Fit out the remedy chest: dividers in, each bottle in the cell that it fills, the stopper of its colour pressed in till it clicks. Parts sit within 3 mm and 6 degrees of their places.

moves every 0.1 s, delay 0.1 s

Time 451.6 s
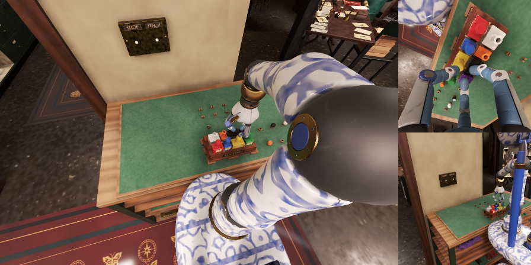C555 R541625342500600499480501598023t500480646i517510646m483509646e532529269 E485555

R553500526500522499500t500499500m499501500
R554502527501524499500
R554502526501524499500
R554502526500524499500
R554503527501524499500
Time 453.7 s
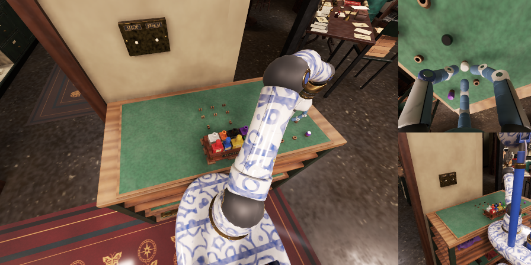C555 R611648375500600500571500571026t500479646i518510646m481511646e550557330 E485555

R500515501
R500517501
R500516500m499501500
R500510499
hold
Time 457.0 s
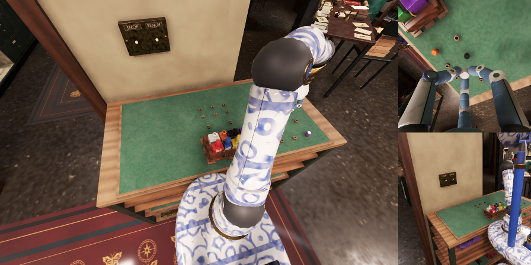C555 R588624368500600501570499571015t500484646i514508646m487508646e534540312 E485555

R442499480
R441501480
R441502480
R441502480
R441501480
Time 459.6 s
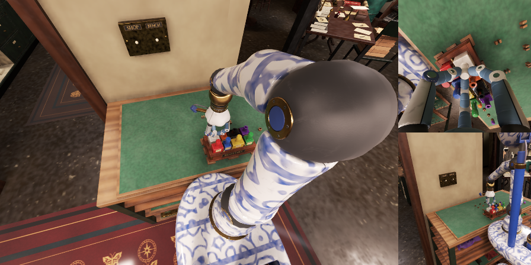C555 R516633344500600500570500571014t500485645i514508645m488508645e528529277 E485555

Rt500526484i469482475m532481473
R500507500i469482476m532481474
R500501500
R500498500
R500497500
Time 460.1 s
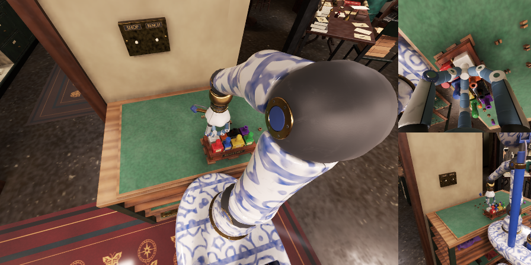C555 R516633344500600499570500571014t500485645i514508644m488507645e529529276 E485555

R500497500t500521488i474485482m527484480
Rt500518490i477487485m523486484
hold
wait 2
R500502500t500510496i488493494m513493493
R500504500t500501500i499500500m501500500
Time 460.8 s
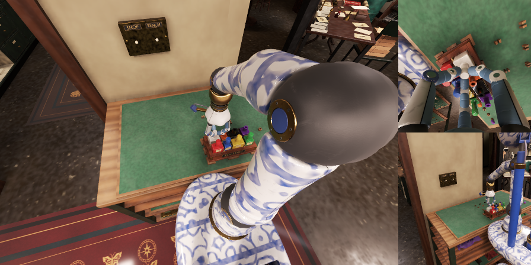C555 R516632344500600499570500571014t500484645i514508645m488507645e529529275 E485555

Rt500499500i501500500m499500500
R500500500t500499499i501501499m499501499
R500491501t500498499i501501499m499501499
R504482501
R518483502m499500500
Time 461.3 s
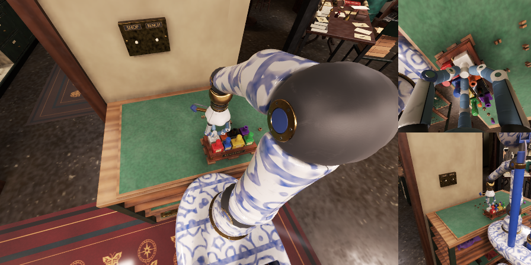C555 R516631344500600499570500571020t500482646i516509645m486509645e529529275 E485555

R534489504t500498501i501501501m497501501
R546494506t500498501i502501501m496502501
R553497507t500498501
R557499508i502501501
R558500508
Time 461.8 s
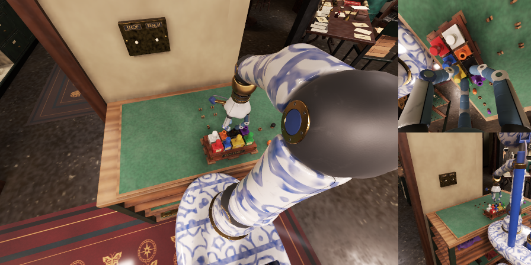C555 R536624346499600499570501571025t500479646i518510646m482510646e532529273 E485555

R559501508
R560502508t500499500
R560502508
R560502508
R560502508e502511541
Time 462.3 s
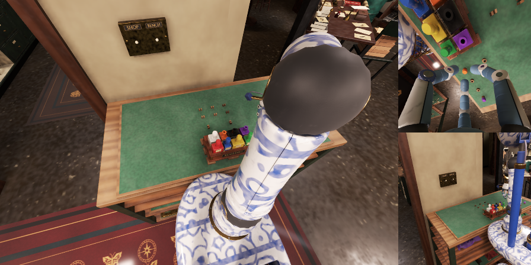C555 R568624350499600499570502571027t500478646i519511646m482511646e530530287 E485555

R560502508501500499500e508514542
R560502508
R560503508
R559506509
R558509508
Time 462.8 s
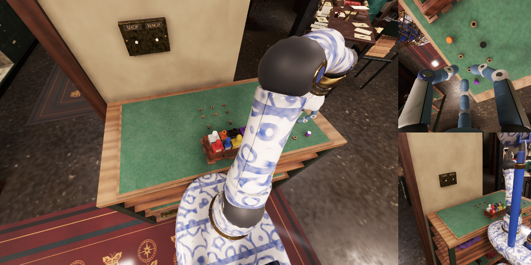C555 R601624354499600499571501571027t500478646i519511646m482511646e538539310 E485555

R552514507
R543518506
R533522505
R526526504501500499500
R519529504
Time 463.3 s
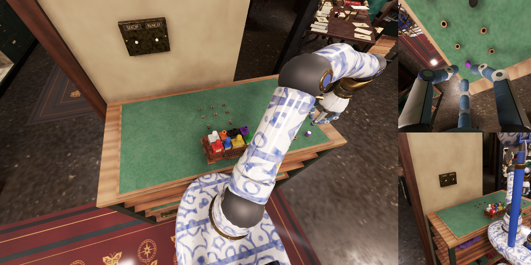C555 R627632357499600499571502571027t500478646i519511646m482511646e556553323 E485555

R513531502
R506529501
R502524501
R500514500
hold
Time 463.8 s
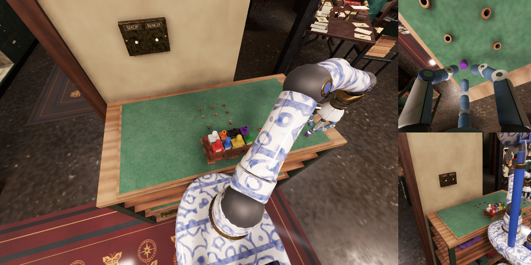C555 R633646359499600500570501571027t500478646i519511646m482511646e563561327 E485555

hold
hold
hold
R500508499t500498500i502501500m498501500
R499516499
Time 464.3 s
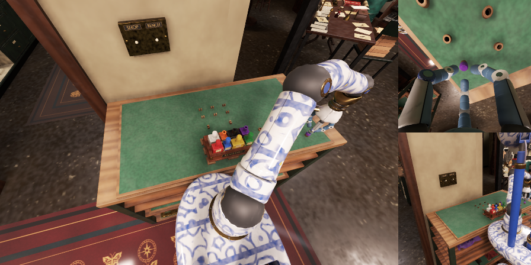C555 R633648358500600500570500571027t500478646i519511646m482511646e563561327 E485555

R499518499i502501500
R500516499
R500510500
R500504500
hold
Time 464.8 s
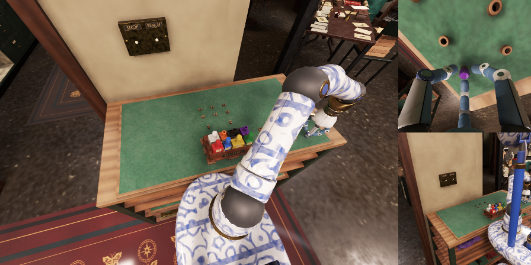C555 R633655358500600500570500571031t500476646i521512646m480512646e564563328 E485555

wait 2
Rt500504500i496498500m504498500
hold
Rt500504500i496498500
Rt500504500i496498500m504498500
Rt500504500i496498500m504498500
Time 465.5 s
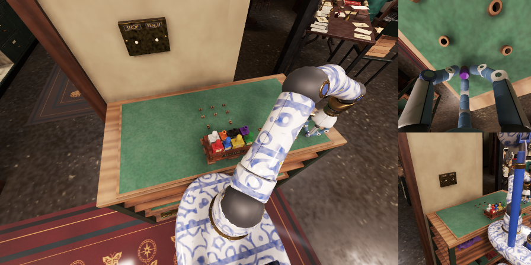C555 R633655358500600500570500571023t500480646i517510647m483510646e564563328 E485555

Rt500504500i496498500m504498500
Rt500504500i496497500m504497500
Rt500503499i495497498m504497498
Rt500508495i488493493m511493493
Rt500514492i482490488m518490488
R500495500i482490488
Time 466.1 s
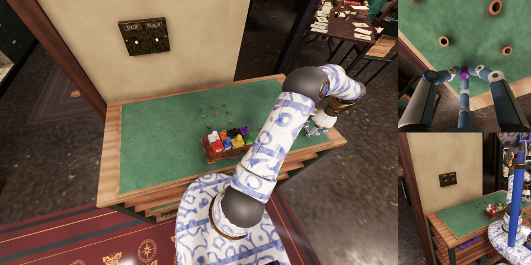C555 R633655358500600500570500571016t500484646i514508647m486508646e564563328 E485555

R500485500
R499476500e493491497
R497470500
R493468500
R489469499
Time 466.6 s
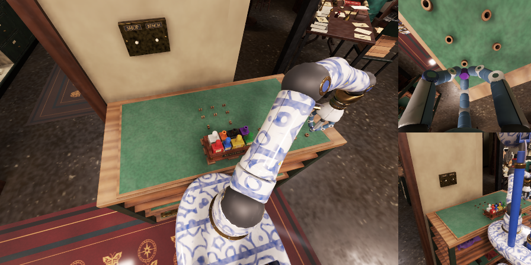C555 R632643358500600500570500571015t500484646i513508646m487508646e561560327 E485555

R484471499
R479474499500500500500
R472477498
R462479498
R452483497
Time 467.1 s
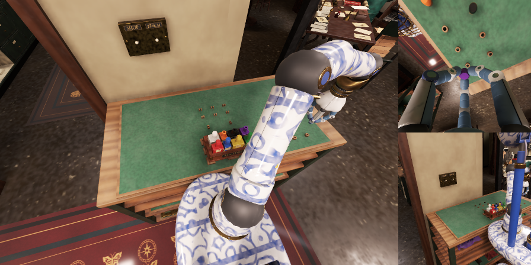C555 R620628357500600500571499571015t500484646i513508646m487508646e551549321 E485555

R444489497
R440494497
R439498497
R440501496
R439502496
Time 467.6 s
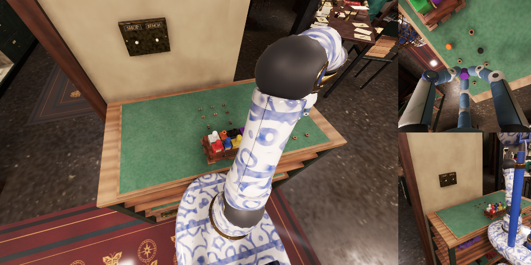C555 R589623356501600501570499571015t500484646i513508646m487508646e533536305 E485555

R441502497
R444503497
R450504497
R458505498
R469508499
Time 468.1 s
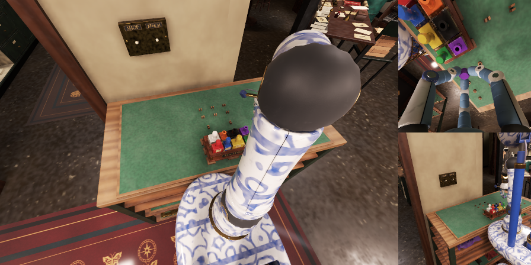C555 R559624354501600500570499571015t500484646i513508646m487508646e529530286 E485555

R480513499
R489512499
R495506500500500500500
R499502500
hold
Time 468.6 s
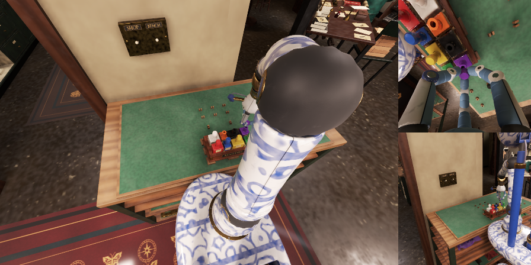C555 R551628354501600500570499571015t500484646i513508646m487508646e528530284 E485555

hold
hold
R501504499500500501500t500521488i475485482m526486482
R501506497499500501500t500526483i469482474m531483474
R501506498t500526483i468481474m532482474
R500505499i468481473
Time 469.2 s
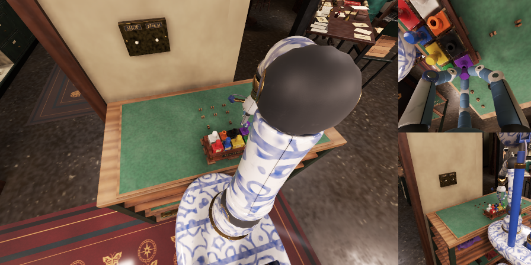C555 R551630353500600499570500571014t500485645i513507646m487508645e528530285 E485555

R500506500
R500508500
R500510500
R500511500
R501512500
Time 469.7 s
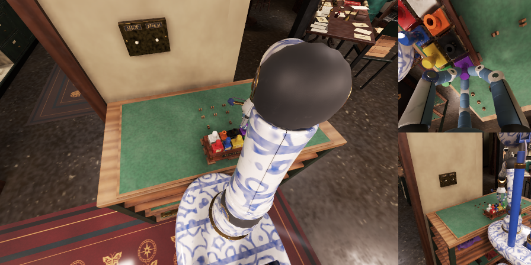C555 R551633353500600499570500571014t500485645i513507645m487508645e527530287 E485555

R501515500
R501515500
R501513500
R500507500
R500501500
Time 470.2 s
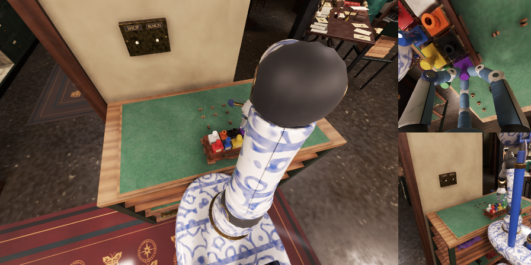C555 R552634353500600500570500571014t500485644i513506645m488507644e527531289 E485555

R500499500
R500497500
R500497500
hold
hold
